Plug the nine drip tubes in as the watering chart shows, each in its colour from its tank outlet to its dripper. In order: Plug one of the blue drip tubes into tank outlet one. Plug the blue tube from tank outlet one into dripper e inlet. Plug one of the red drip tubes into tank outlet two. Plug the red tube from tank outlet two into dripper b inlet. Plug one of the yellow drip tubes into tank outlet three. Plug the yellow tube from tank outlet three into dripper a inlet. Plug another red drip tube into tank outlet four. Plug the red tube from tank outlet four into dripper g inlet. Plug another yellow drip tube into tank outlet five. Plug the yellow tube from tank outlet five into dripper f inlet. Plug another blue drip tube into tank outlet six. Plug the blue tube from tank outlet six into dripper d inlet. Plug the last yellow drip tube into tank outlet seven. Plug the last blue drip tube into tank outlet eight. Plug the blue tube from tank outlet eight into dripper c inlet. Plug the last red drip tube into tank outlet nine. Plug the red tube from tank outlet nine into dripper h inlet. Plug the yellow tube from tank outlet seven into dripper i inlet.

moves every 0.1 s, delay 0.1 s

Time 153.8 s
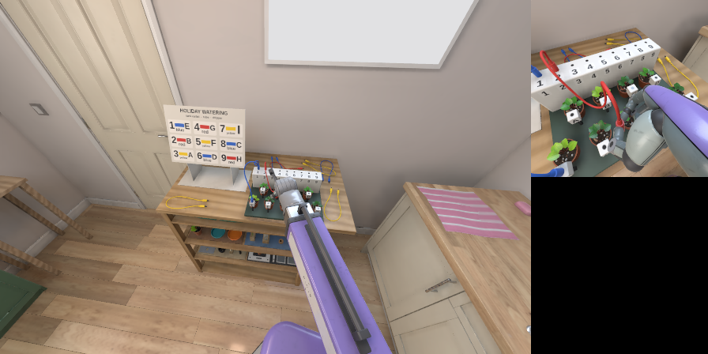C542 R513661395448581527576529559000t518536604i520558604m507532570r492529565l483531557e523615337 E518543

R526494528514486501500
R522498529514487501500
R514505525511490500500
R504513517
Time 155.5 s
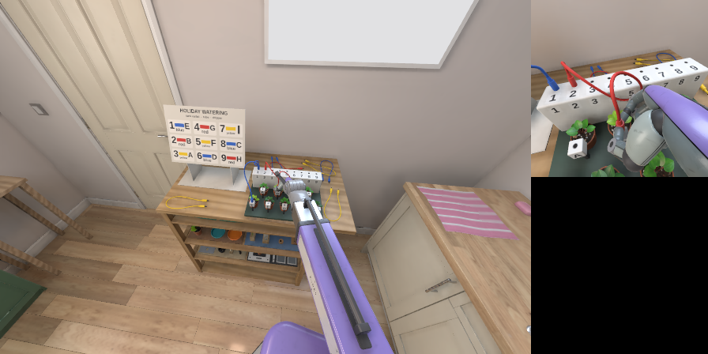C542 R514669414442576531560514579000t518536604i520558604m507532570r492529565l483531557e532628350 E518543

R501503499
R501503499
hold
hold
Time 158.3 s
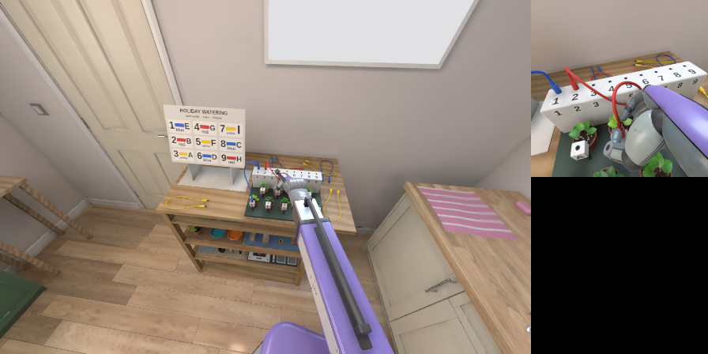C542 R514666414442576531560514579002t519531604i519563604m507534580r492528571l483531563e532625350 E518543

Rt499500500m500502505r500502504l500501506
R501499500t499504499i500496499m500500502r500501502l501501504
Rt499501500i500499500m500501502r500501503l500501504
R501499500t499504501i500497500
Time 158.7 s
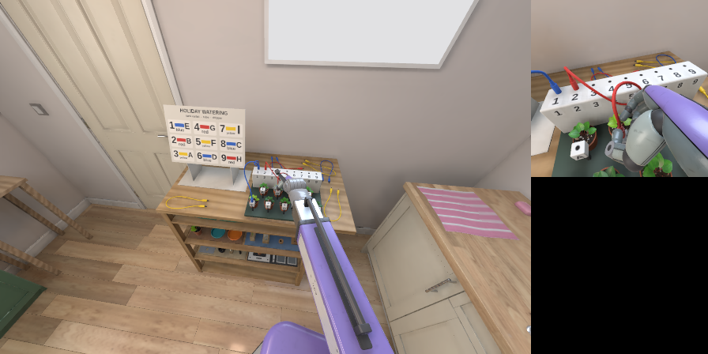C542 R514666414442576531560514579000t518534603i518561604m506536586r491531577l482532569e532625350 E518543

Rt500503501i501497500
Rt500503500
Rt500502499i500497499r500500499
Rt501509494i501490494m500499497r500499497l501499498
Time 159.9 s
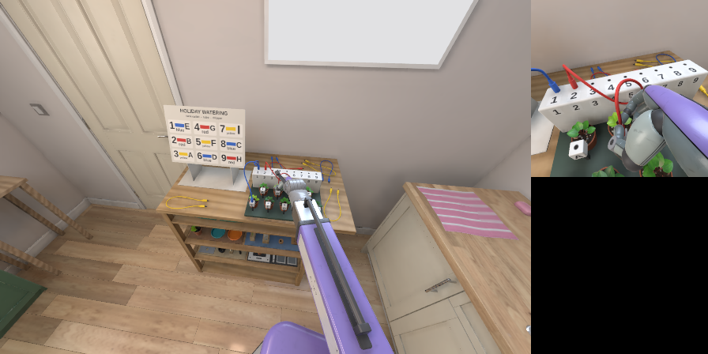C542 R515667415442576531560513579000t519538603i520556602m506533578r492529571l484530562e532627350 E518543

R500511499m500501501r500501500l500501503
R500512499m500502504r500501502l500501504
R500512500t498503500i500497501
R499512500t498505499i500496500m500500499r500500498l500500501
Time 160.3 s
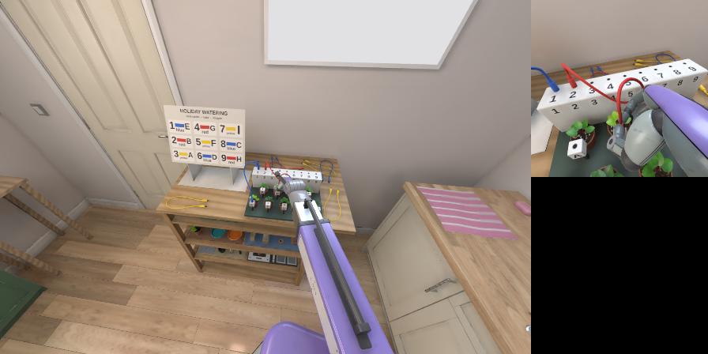C542 R515668415442575532560513579000t520538602i520556601m507534579r492530572l483531563e532628351 E518543

Rt498506498i500494499m500499496r500499496l501500497
hold
Rt498507498m500499496r500499496l501500496
Rt498506498m500499496r500499496l500500497
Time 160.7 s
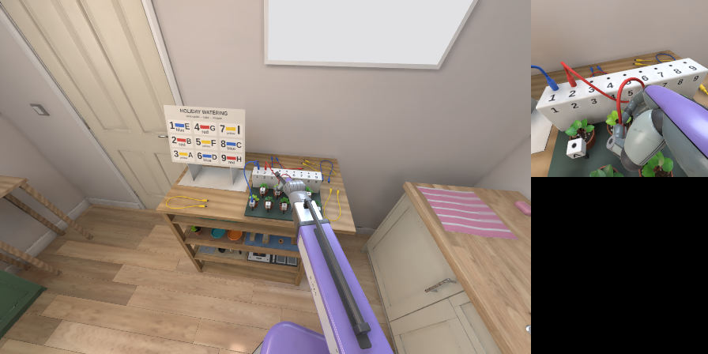C542 R515669415443576532560513579000t520538603i520556601m507533576r492529569l483531561e532628350 E518543

R500507499i501495500
R501503499t498503499i500499501m500500501r500500501l501500502
R501498499t497496501i499505503m500501503r499501506l500500508
R501495499t497492502i498510504m500503511l499501511
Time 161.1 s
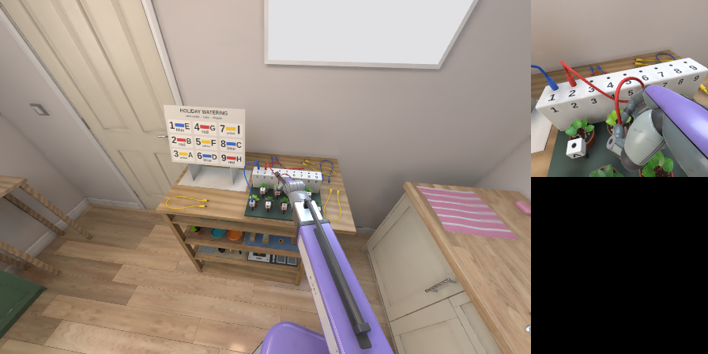C542 R515669414443576531560513579000t520538603i520556601m507533574r492528568l483531559e532628350 E518543

R502492498t497491502i498510504m500502507r499503507
R510492492t500495501r500502505l500501506
R518490486t500498499m500501503
R523480483l500501502
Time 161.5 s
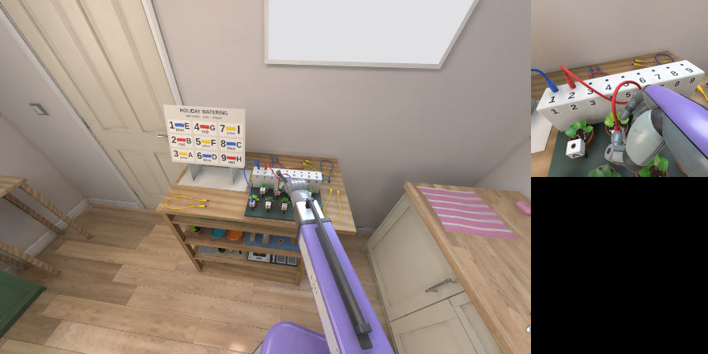C542 R518666412442576531560514579006t517529605i518566606m507535582r492531578l482532570e535625347 E518543

R521466483i500500499m499501503
R515453488m499501503
R509443492
R507440495
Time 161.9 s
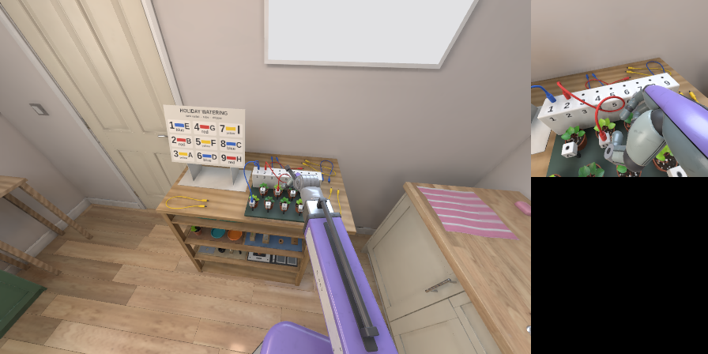C542 R524649407443576531560514579007t517529604i518566605m506536586r492531578l482532570e540612342 E518543

R507438495500500500500
R506438495
R502440495500499498500
R492447494499497494500
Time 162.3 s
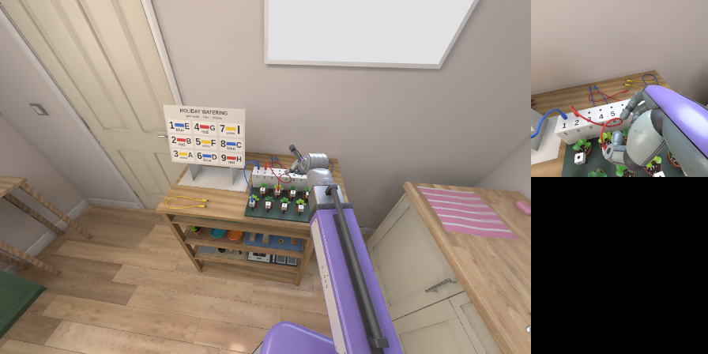C542 R526628405443576531560513579007t517529604i518566605m506536586r492531578l482532570e541597342 E518543

R479458493497495488500
R469478493496493484500
R463496493496492482500
R460506494496491482500
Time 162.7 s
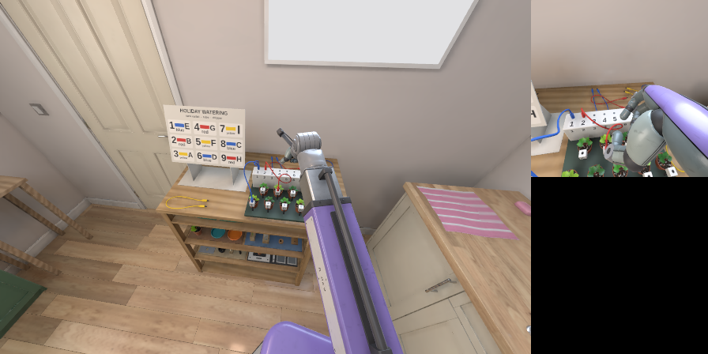C542 R516615402458588523555505583007t517529604i518566605m506536586r492531578l482532570e529580343 E518543

R460509494496491482500
R460510494495491481500
R460510493495492481500
R459511493496492481500
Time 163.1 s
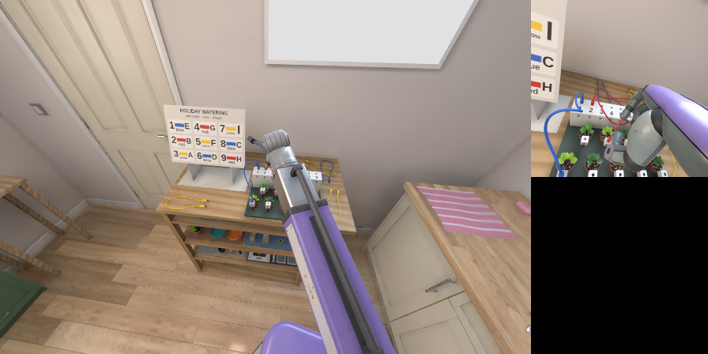C542 R502619400477596514547498588007t517529604i518566605m506536586r492531578l482532570e514581344 E518543

R460511493496491482500
R460511494495491482500
R461510494495492482500
R466509495496493484500
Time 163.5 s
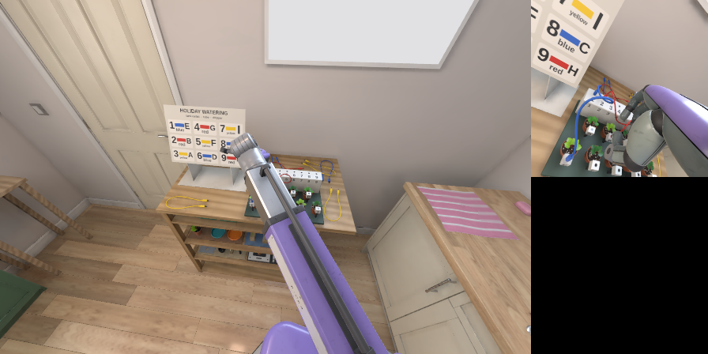C542 R487624398501600507535493593007t517529604i518566605m506536586r492531578l482532570e494583345 E518543

R475506495497495488500
R487504497499497494500
hold
hold
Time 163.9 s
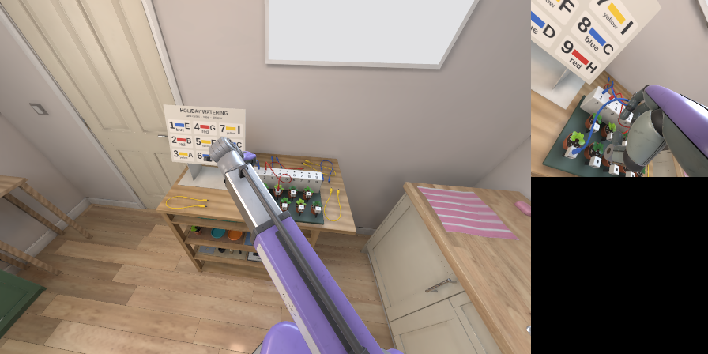C542 R478626396515599504528492596007t517529604i518566605m506536586r492531578l482532570e480585346 E518543

hold
hold
B500501500
B500509500
B501524500
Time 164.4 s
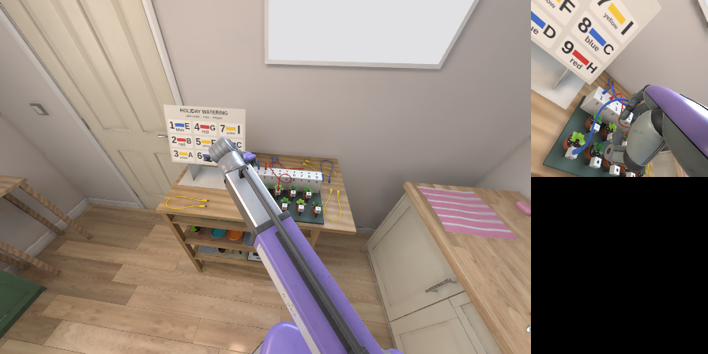C542 R478627396515599504528492596007t517529604i518566605m506536586r492531578l482532570e480585346 E518543

R498500500 B502539500
B503548500
B503551500
B503547500
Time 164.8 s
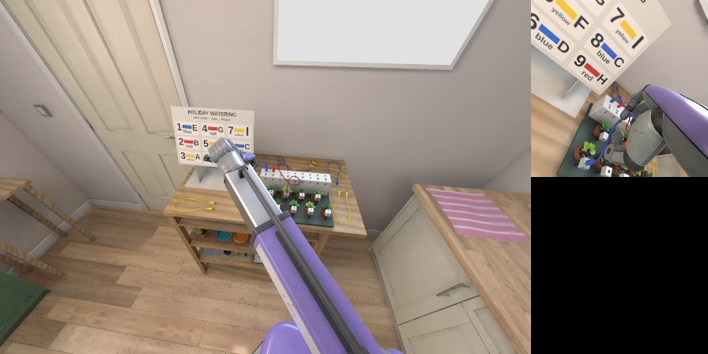C542 R478627396515599504528492596007t517529604i518566605m506536586r492531578l482532570e480585346 E518543

B502536500
R504498498500500500500 B501521500
hold
hold
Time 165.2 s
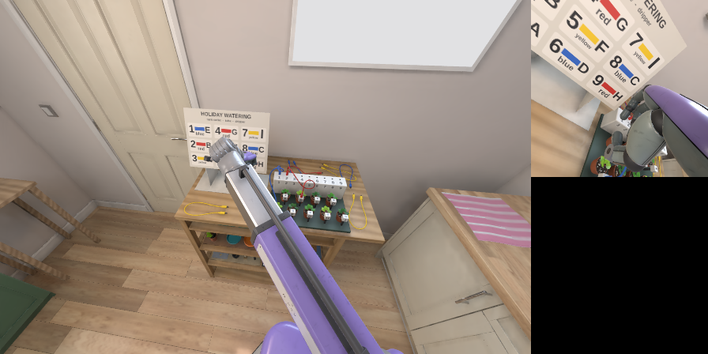C542 R479626396515599504528492596007t517529604i518566605m506536586r492531578l482532570e482585345 E518543

hold
hold
hold
hold
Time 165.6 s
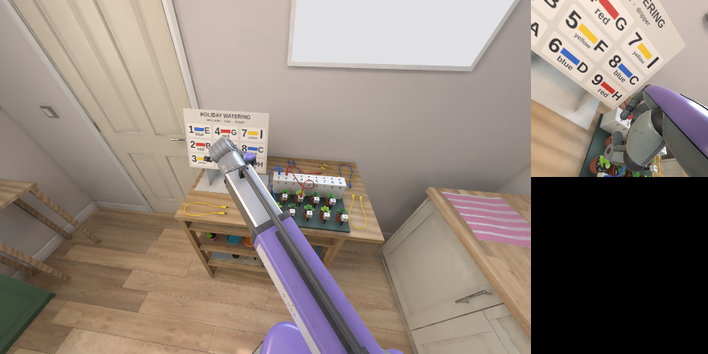C542 R478627396515599504528492596007t517529604i518566605m506536586r492531578l482532570e480585346 E518543

hold
R493510498499499495500
R483523497498498490500
R473535496496496485500
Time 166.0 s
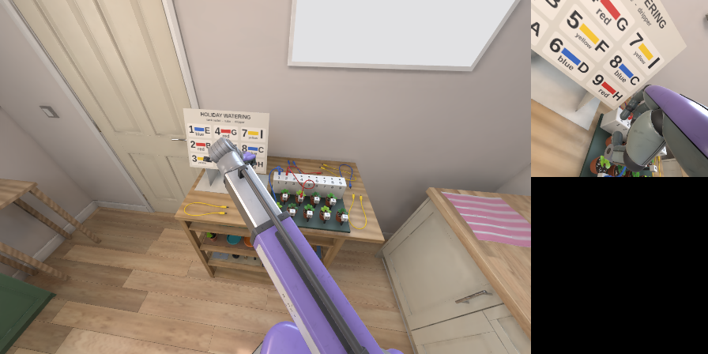C542 R478628396517598504528491596007t517529604i518566605m506536586r492531578l482532570e478587346 E518543

R469541495495495482500
R468543495495495480500
R468544495496495480500
R467545495496495480500
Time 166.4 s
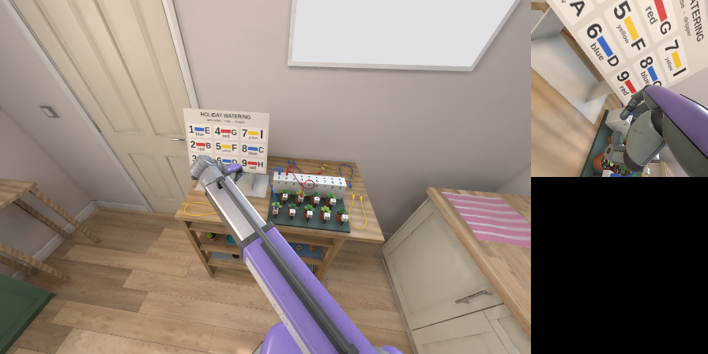C542 R465645394543590499519492598007t517529604i518566605m506536586r492531578l482532570e456606347 E518543

R467545495495496480500
R467545495495496480500
R468546495495495481500
R472547495496495483500
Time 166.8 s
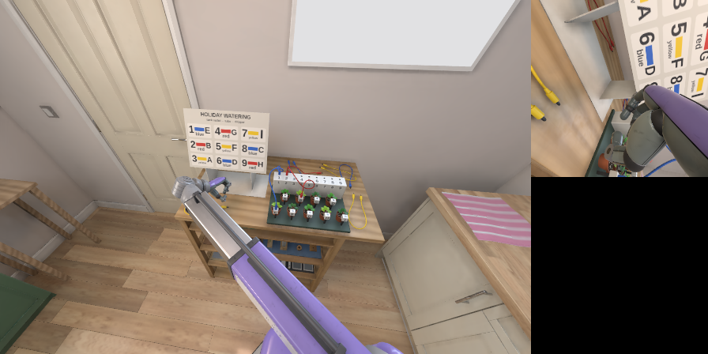C542 R453663393566575497511494599007t517529604i518566605m506536586r492531578l482532570e436627348 E518543

R477547496496496486500
R486540497498498491500
R495531498
R500517499
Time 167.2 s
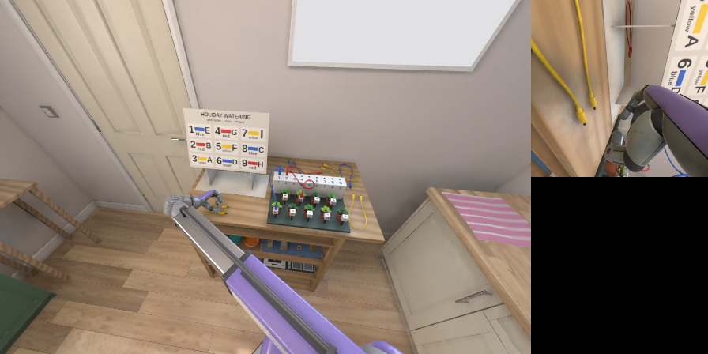C542 R446678392578562498506496600007t517529604i518566605m506536586r492531578l482532570e426642348 E518543

hold
hold
hold
R501510499500499500500
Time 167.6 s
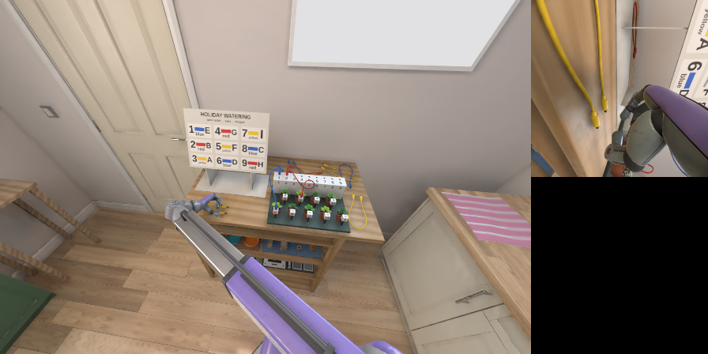C542 R445683391578562498506496600007t517529604i518566605m506536586r492531578l482532570e426646348 E518543

R501520499
R501524498499499500500
R501519498
R501513497
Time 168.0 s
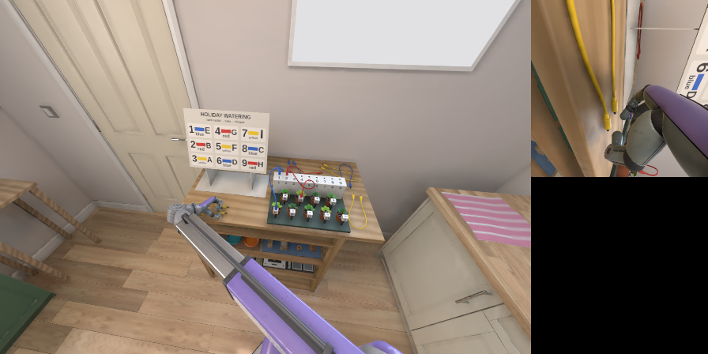C542 R445689391579562498505497600007t517529604i518566605m506536586r492531578l482532570e426651347 E518543

R500508496
R500505497
R501505498
R501504500
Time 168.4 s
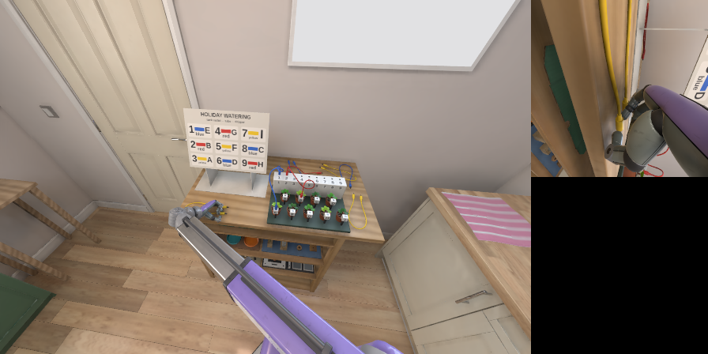C542 R445694390578562498504497600007t517529604i518566605m506536586r492531578l482532570e426655346 E518543

R501502500t501500501
hold
Rt502500501
hold
Rt501503501i500497500
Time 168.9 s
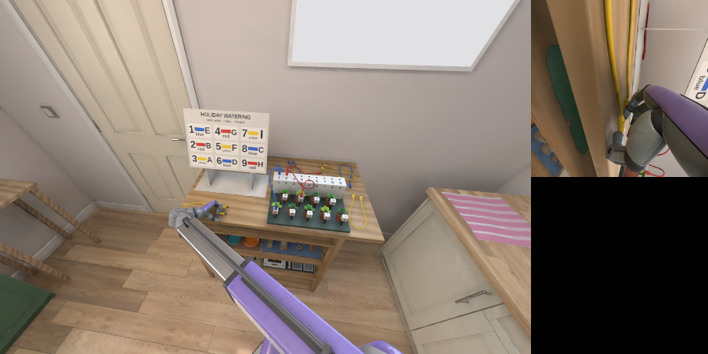C542 R445694390578562498505497600006t516530603i518566605m506536586r492531578l482532570e426656347 E518543

Rt501504501i500496500
hold
Rt502503500i501495499
hold
Ri501495499
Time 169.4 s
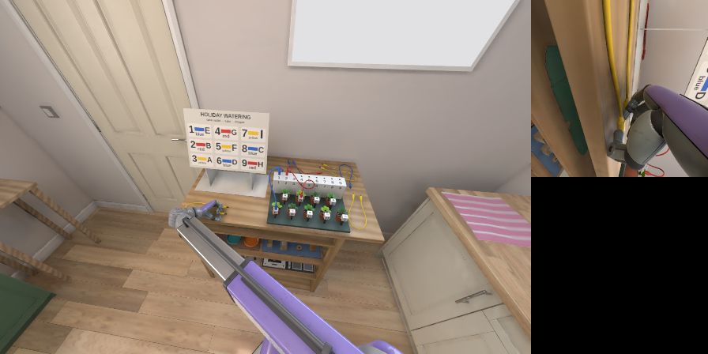C542 R445694390578562499504497600002t516533604i518565605m506536586r492531578l482532570e426656347 E518543

Rt501502500i501495499
Rt501503500
Ri501495499
hold
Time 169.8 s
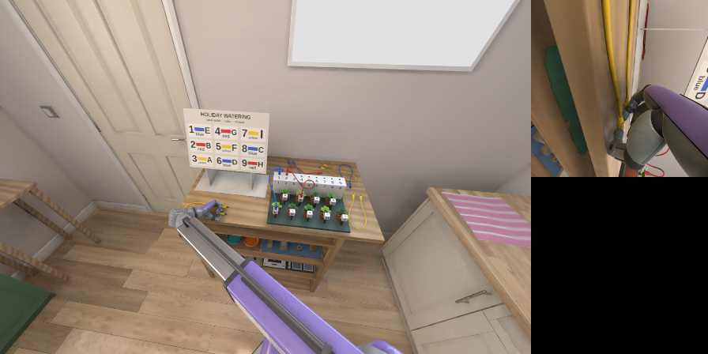C542 R445694390578562499504497600000t516535604i518564605m506536586r492531578l482532570e426655347 E518543

Rt501502500i501495499
hold
Rt501502500i501495499
Rt501499500i500499499
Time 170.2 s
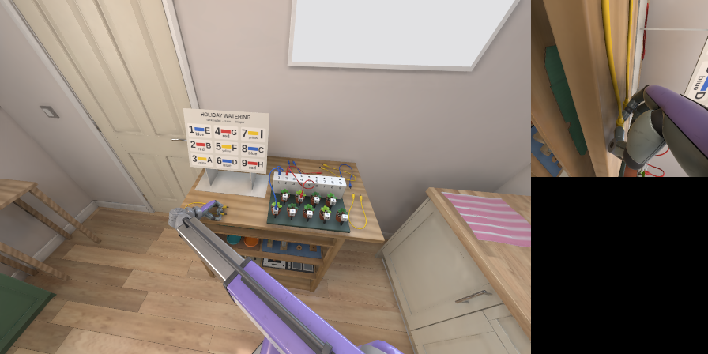C542 R445694390578562499504496600000t517537604i518563605m506536586r492531578l482532570e426655347 E518543

Rt502505496i502491495m500499498r500500498l501500499
Rt503513491i504483489m501498496r500499496l501499496
Rt503519487i505479485m501498496r500499496l502499496
Ri504482488m500498496r500499496l502499496
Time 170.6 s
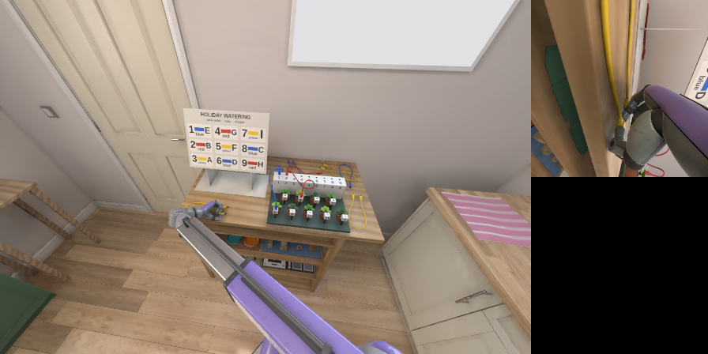C542 R445694390578562499504497600000t517538603i519560603m507535583r492530576l482532568e426656347 E518543

R501499499t504519487i504482488m500498496r500499496l502500496
R501494499m500499496r500499496l501499496
R501487499m500499496r500499496l501499496
R502478500t503518487i504483489m500499496r500499496l500499496
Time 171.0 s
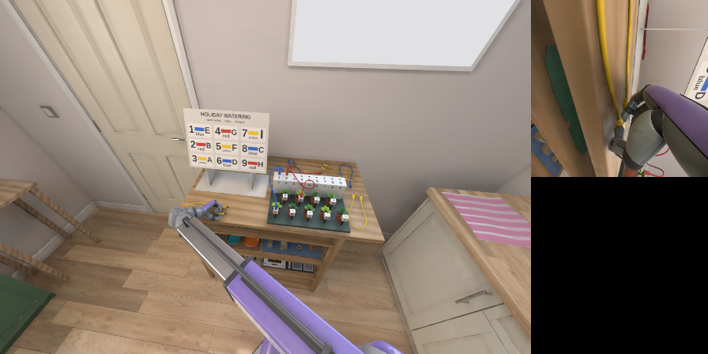C542 R445693390578562498504497600000t518538604i519560603m507533579r492529571l484531562e426655346 E518543

R502470500t501514490i502487493m500499496r500499496l500500496
R501465499500500501500t501509493i502492496m500499496r500499496
R499459498499499503500t501508494i500492496m500499496r500500496l500500498
R498452497496497507500m500500497r500500496l500501498
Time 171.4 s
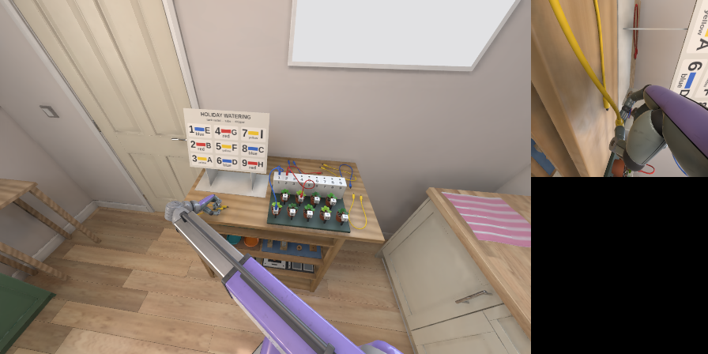C542 R445679390577564498504498600000t517538603i520560604m507531573r492528566l483530557e427642346 E518543

R496445496493495512500m500501498
R495444495491495515500t502510494m500501498l501500500
R494445494491494516500t502512492i502489494r500501498l501500501
R494447495491494516500t503514491i503487493
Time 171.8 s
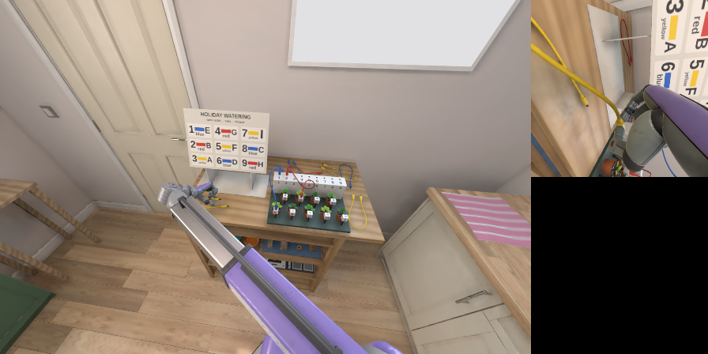C542 R443661388567575496498507600000t517538603i519560604m507532571r492528564l483531556e431622346 E518543

R495446495490494517500t503516489i503485491
R495447495490494517500t503518488i504484490
R495446494490494516500t503520486i504483488
R495447495491494516500
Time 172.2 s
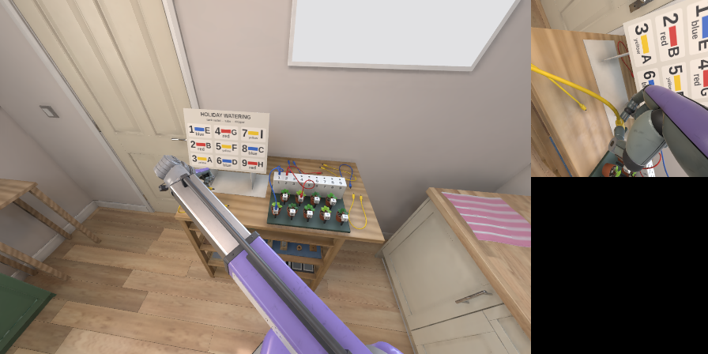C542 R439641386549587491486518597000t517538603i519559603m507532570r492529564l483531556e439597347 E518543

R495447495490494517500t503520485
R495447495490494517500
R495447495490495516500
R495448495490495516500
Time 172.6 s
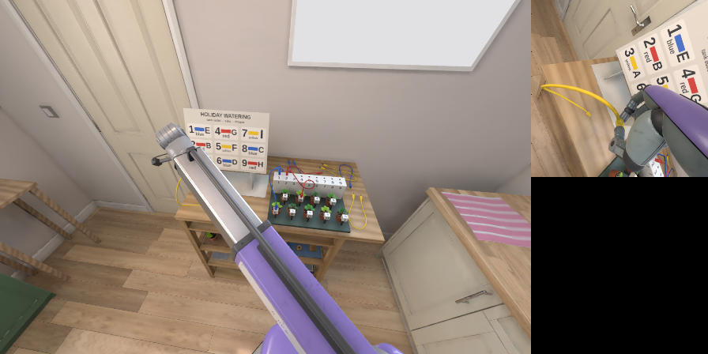C542 R436618384527594481472527592000t517538603i519559603m507532570r492529564l483531556e449570351 E518543

R495448496490494517500
R495448495490494517500
R496453496491495515500
R497462496493496512500
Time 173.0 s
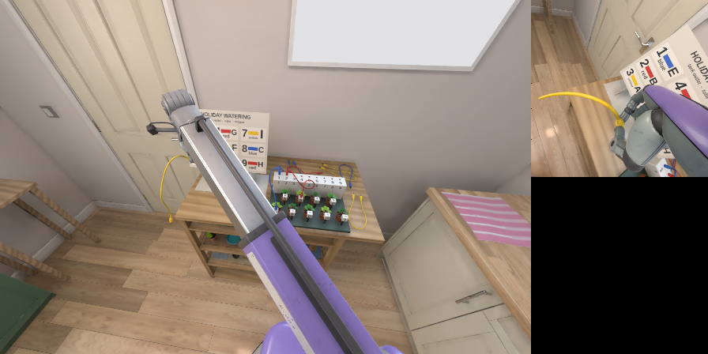C542 R433600382510595471460531586000t517538603i519559603m507532570r492529564l483531556e456556355 E518543

R498474497495497509500
R499487498
Rt503517488i503486492m500500499
Rt503512491i502491495r499500498l500500499
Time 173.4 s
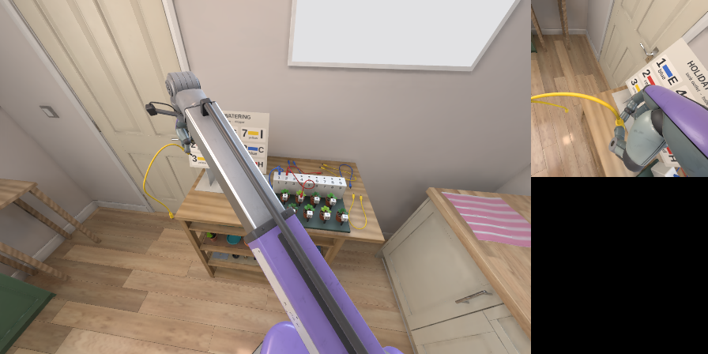C542 R431591381502594466453531583000t517538603i519559604m507532570r492529564l483531556e460547358 E518543

Rt502509493i501494497
Rl500500501
Rr500500499
hold
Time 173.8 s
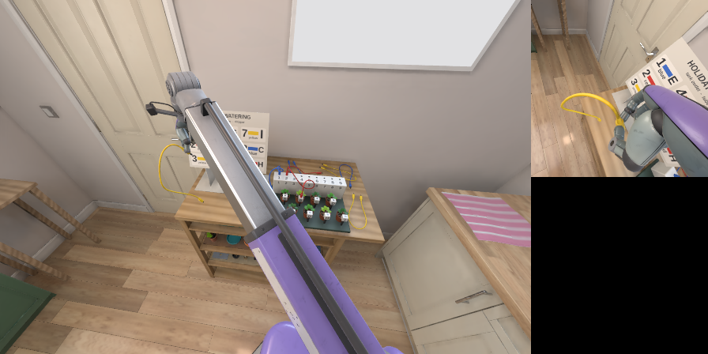C542 R431591381502594466454531583000t518538603i519560604m507532569r492529563l483531555e460547358 E518543

hold
hold
hold
hold
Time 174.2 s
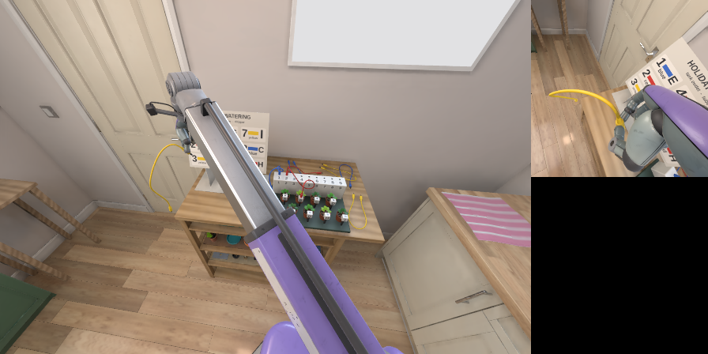C542 R431591381502594466454531583000t518538603i519560604m507532569r492529563l483531556e460547358 E518543

hold
hold
hold
hold
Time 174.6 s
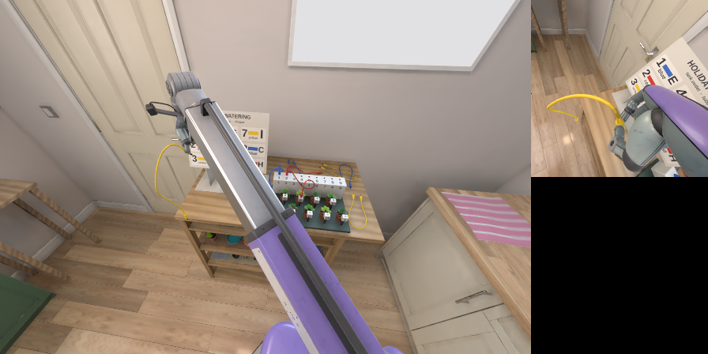C542 R431591381502594466454531583000t518538603i519560604m507532569r492529563l483531556e460547358 E518543

hold
hold
hold
hold
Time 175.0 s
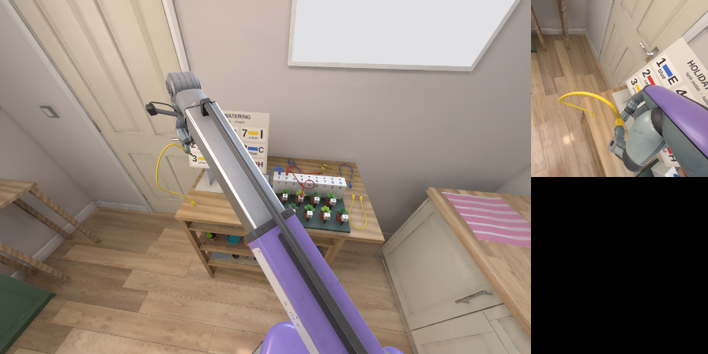C542 R431591381502594466454531583000t518538603i519560604m507532569r492529563l483531556e460547358 E518543

hold
hold
hold
hold
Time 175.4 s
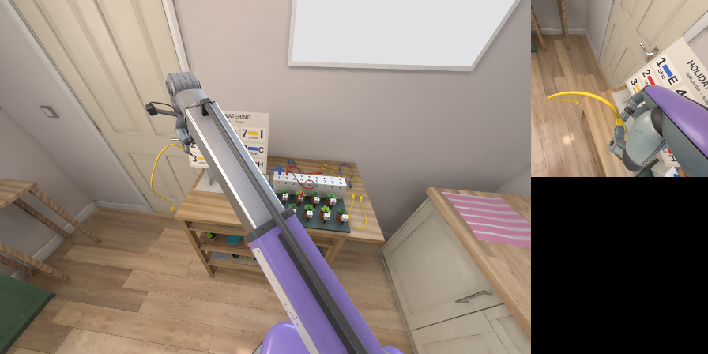C542 R431591381502594466454531583000t518538603i519560604m507532569r492529563l483531556e460547358 E518543

hold
hold
hold
hold
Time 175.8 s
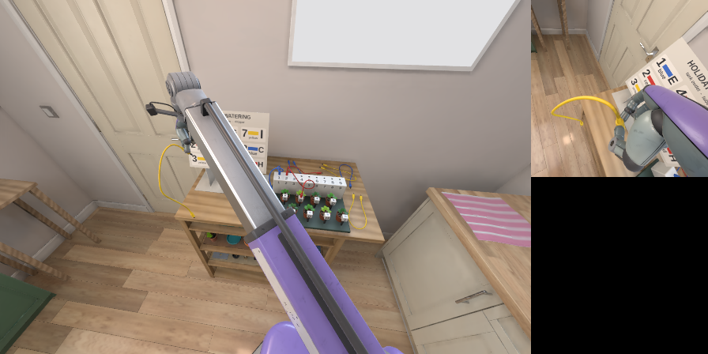C542 R431591381502594466454531583000t518538603i519560604m507532569r492529563l483531556e460547358 E518543

hold
hold
hold
hold
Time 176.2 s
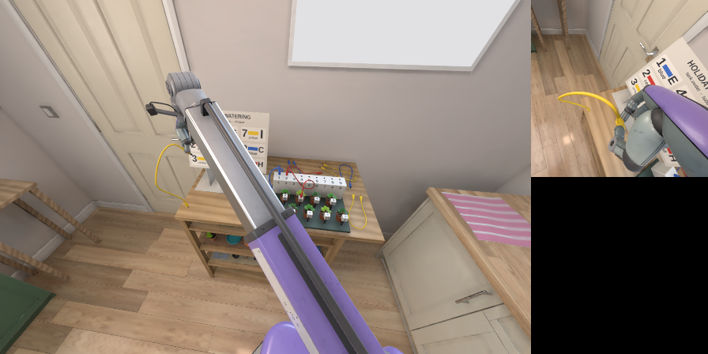C542 R431591381502594466454531583000t518538603i519560604m507532569r492529563l483531556e460547358 E518543

hold
hold
hold
R514501497499500502500
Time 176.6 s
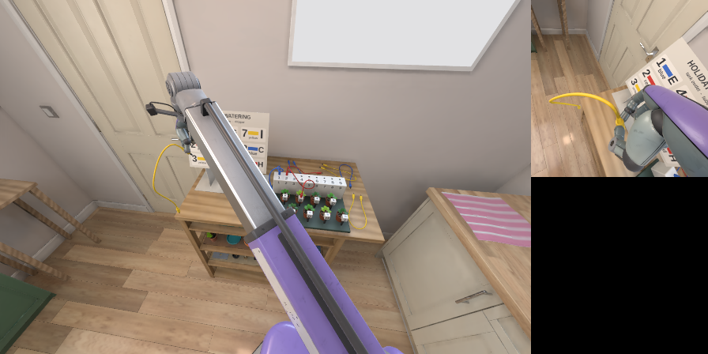C542 R431591381502594466454531583000t518538603i519560604m507532569r492529563l483531556e460547358 E518543

R527503495498501503500
R535504494498501504500
R534505494498501505500
R536505494498501505500
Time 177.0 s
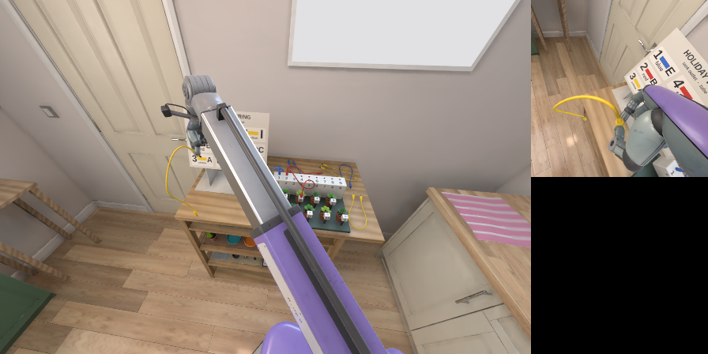C542 R442593379497593464453531583000t518538603i519560604m507532569r492529563l483531556e473550357 E518543

R540506493498502505500
R548507492498503506500
R555508490498503507500
R560509490498503507500
